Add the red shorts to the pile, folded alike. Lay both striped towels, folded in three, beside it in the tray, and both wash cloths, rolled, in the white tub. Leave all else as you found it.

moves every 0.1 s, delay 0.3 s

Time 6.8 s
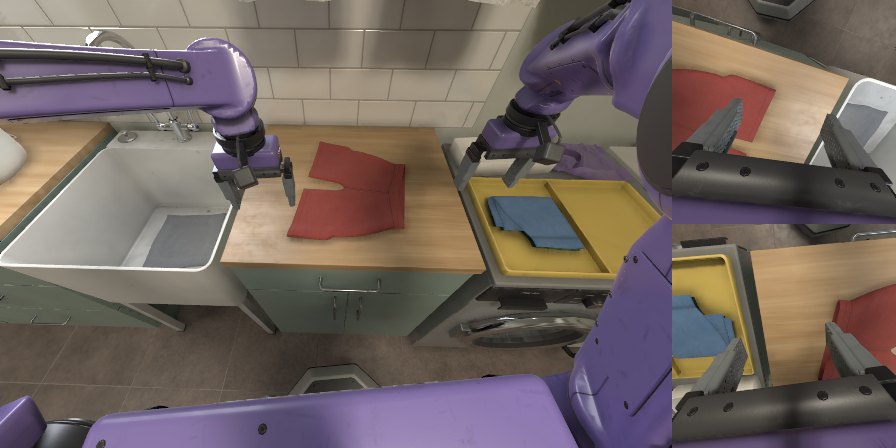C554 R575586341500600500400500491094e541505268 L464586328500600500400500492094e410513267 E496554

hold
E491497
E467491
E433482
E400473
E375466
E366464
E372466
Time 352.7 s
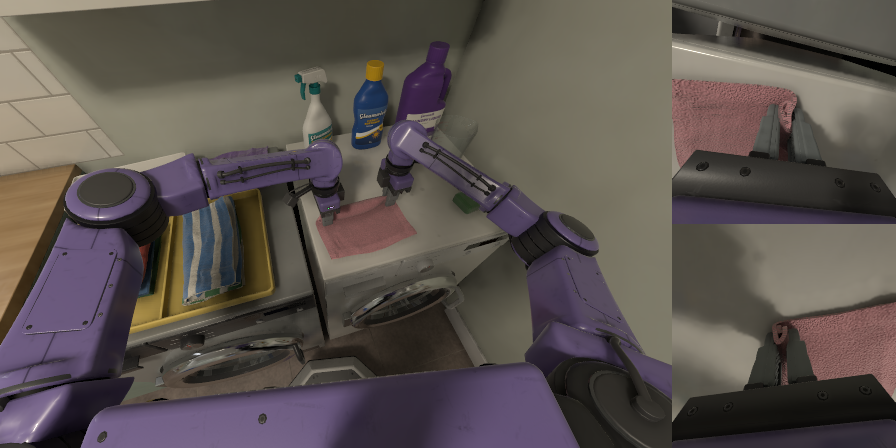C555 R538636369497599510532510406013e596589303 L492635351497599510468489594016e424562303 E495555

R501497500521500507500 L500497499520500507500e502487498
R501497500521500507500 L499497499520500507500
R501497499521500507500 L500497499521500507500
R501497499521500507500 L500497499521500507500
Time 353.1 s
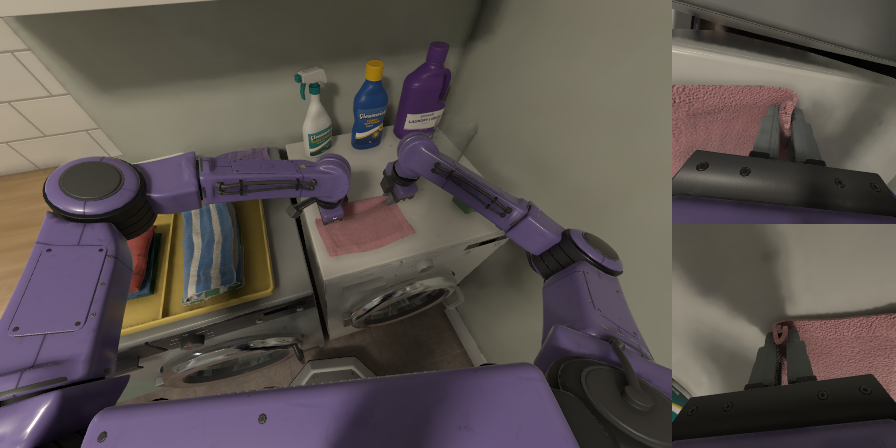C555 R538635369490595530530532410013e604593296 L492635351490595530470468590015e424557302 E495555

R501497499521500507500 L500497499521500507500
R501497499521500507500e519505474 L500497499521500507500e516491500
R500497499521500507500 L500497499521500507500
R500498499521500507500 L500497499521500507500
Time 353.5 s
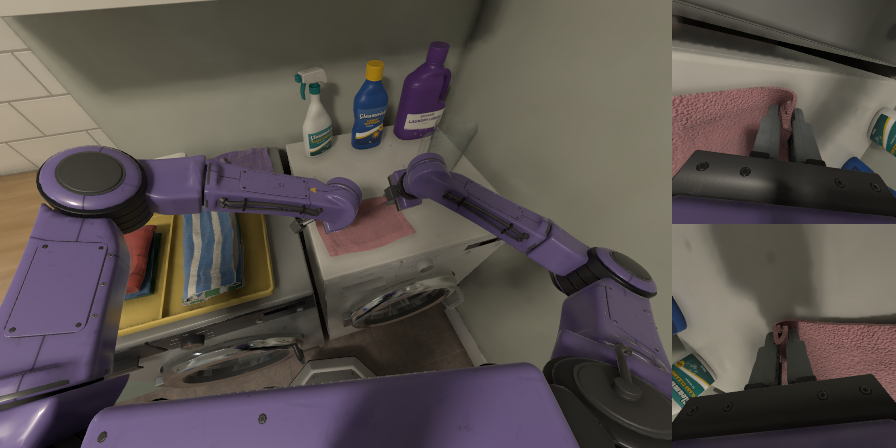C555 R538634369483584552527555421013e612594287 L492634351483584552473445579014e428553302 E495555

R501497500521500507500 L500497499521500507500
R501498499520500507500 L500498498520500507500
R501498499518500506500 L500498498517500506500e523500500
R500498498514500505500 L500498498514500505500
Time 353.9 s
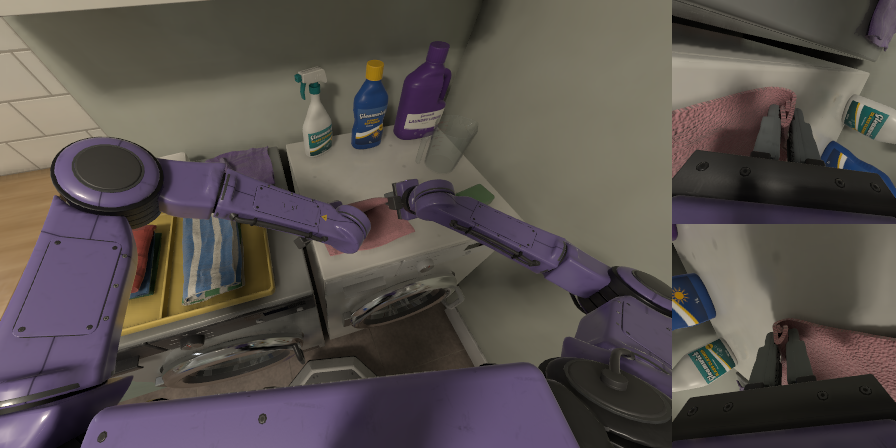C555 R538633369477567570521574436013e618595279 L492633351477567570478426564014e435550302 E495555

R500499499509500503500 L500499499509500503500
hold
hold
hold
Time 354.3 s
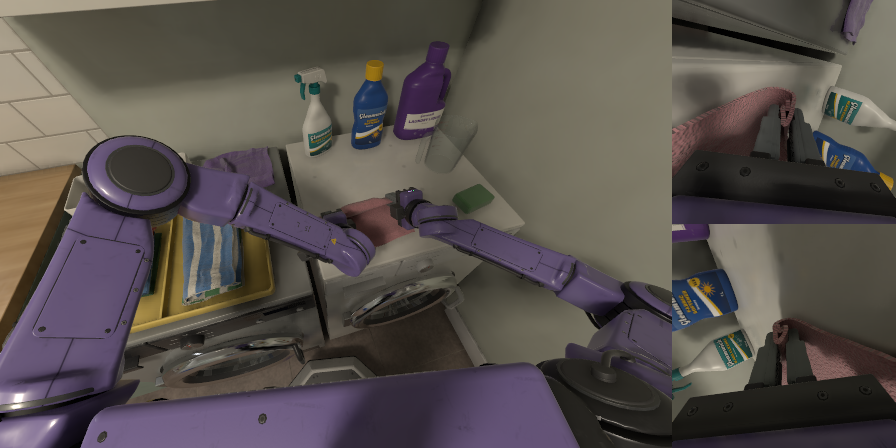C555 R538632368473553580516585450012e620596274 L492632350473553581483415550015e441550302 E495555

hold
R501500497501500500500 L500499497501500500500
R502500494502500500500 L501499494
R503500492 L502500492502500501500
R503500491 L503500491
R502498493 L502499493
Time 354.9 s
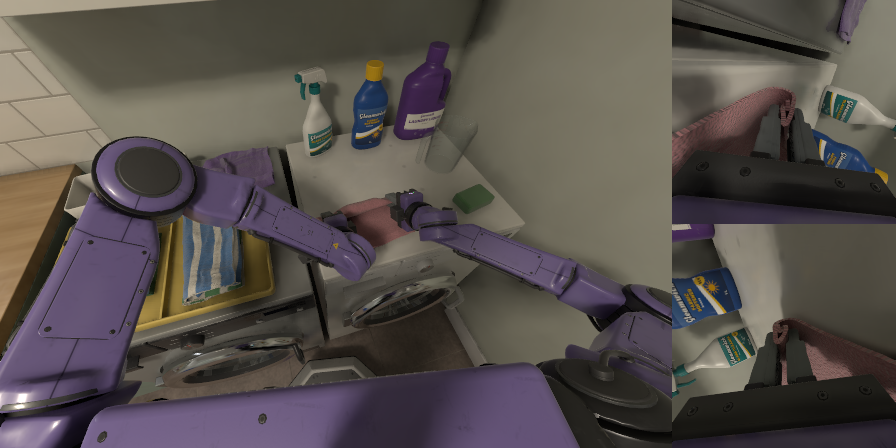C555 R538632368472551581516586451012e621596273 L492632350473551582484414548015e443550301 E495555

R501497496500500500512 L501497496500500500510
R500495499 L500496499
R500495500 L499496499
R504497501 L497497498
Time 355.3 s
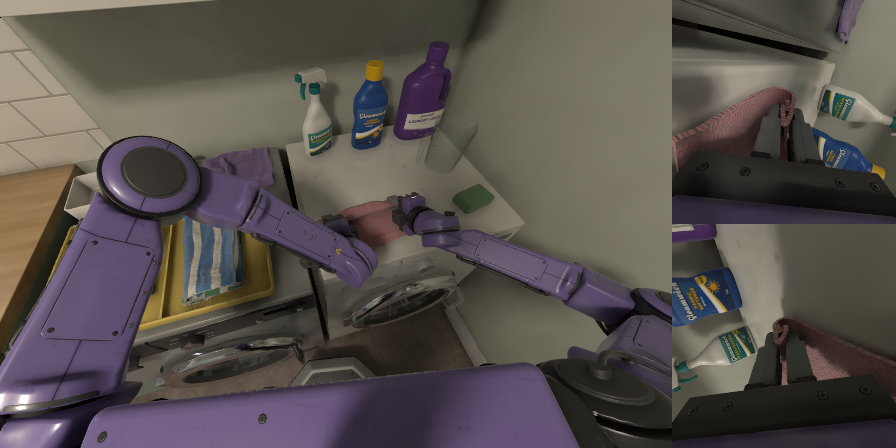C555 R539632365472550582516586452013e622594272 L493632347473550582484413547017e444549301 E495555

R509498501 L493498495
R513499501 L489499493e491497500
R516499501 L486500491e489497500
R518500501 L484500490
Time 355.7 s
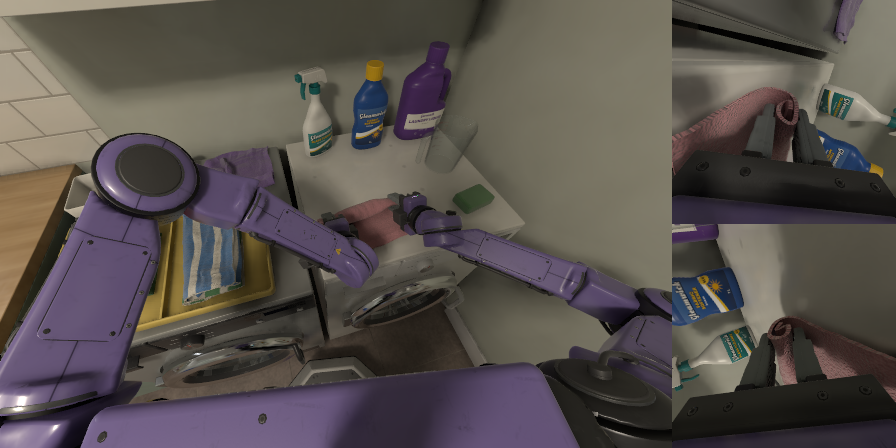C555 R540631365472550582516586452025e623593271 L492631347473550582484413547025e443548301 E495555

R519500502 L483500490
R519499502 L483499490
R518498502 L484499491
R512498502 L489499494
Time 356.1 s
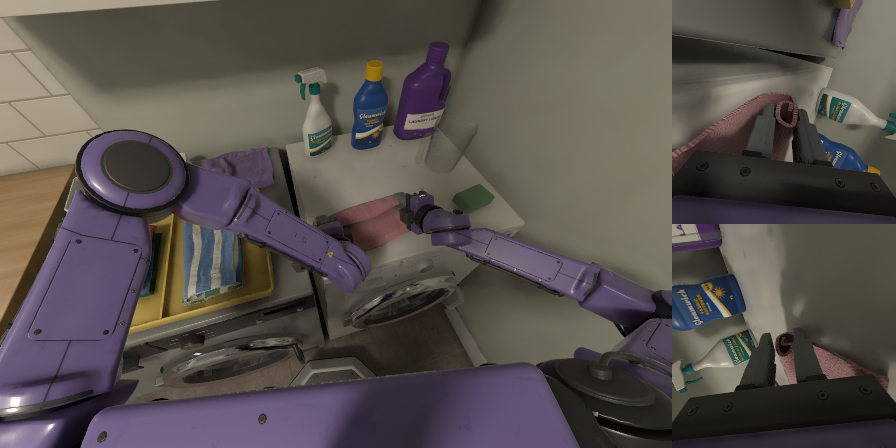C555 R545631366472550582516586452025e625589268 L488631344473550582484413547025e440547301 E495555

R507499501 L494499497
hold
hold
hold
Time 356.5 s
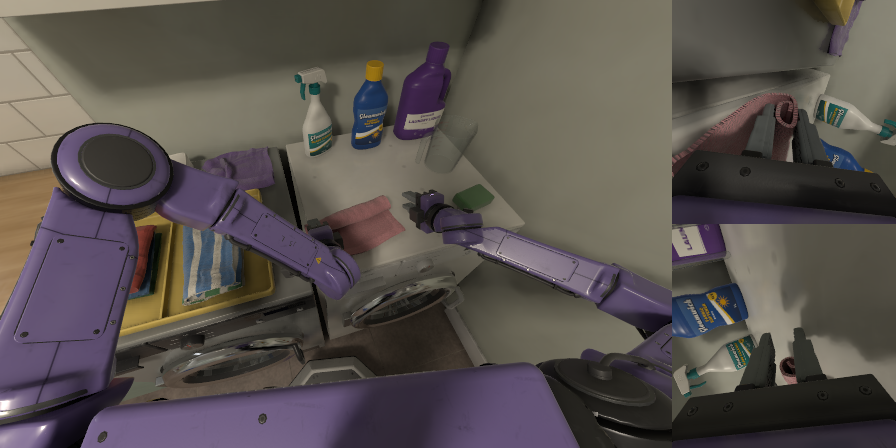C555 R550630366472550582516586452025e627586266 L483630341473550582484413547025e437545300 E495555

hold
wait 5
R500498500498500500500 L499499500500500500503
R500497500496500499503 L499498501500500500513
R499494500493500498500 L499496502499500500500
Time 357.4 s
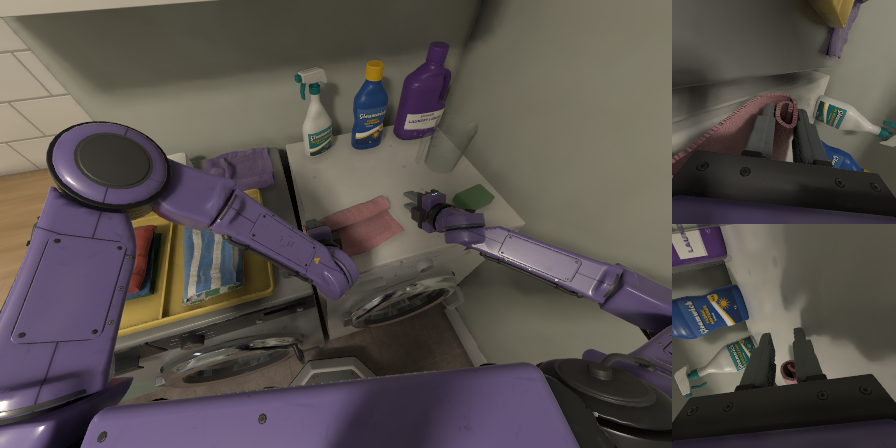C555 R551630366472550582516586452025e627586266 L483630341473550582484413547025e437545300 E495555

R497491499491500497500 L499495503498500499511
R494490499489500496500 L499494503497500499500
R492490498488500496505 L499496502497500499500
R490490497488499496500 L500497498497500499500
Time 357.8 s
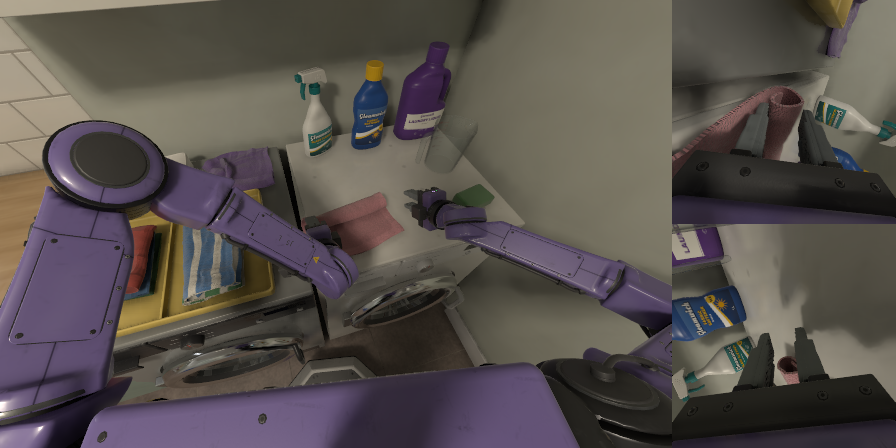C555 R551629366473556579517583447028e627585268 L482629342473550582484414548048e436544300 E495555

R488491496488499496500 L502499494497500499500e495500500
R486491495488499496500 L504500488497500499500e497500500
R484492495488499495504 L505501484496500499500
R483493496487498495500 L505500482495500498500
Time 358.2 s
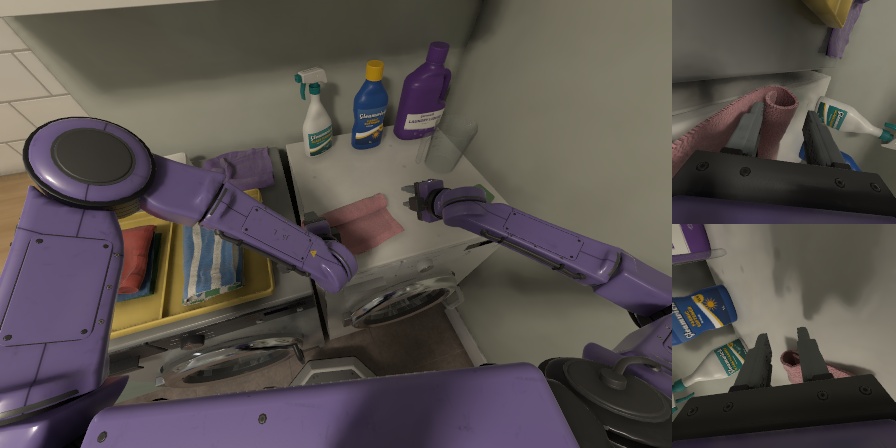C555 R547625365476568569522573435033e625585272 L483628341474554580483416551048e434543299 E495555

R482495496486498495503 L505500482493500498500
R481496496484498495500 L505499482492500497500
R480496496483498494500 L505498483490500497500
R480497496483499493500 L504496487487499495500
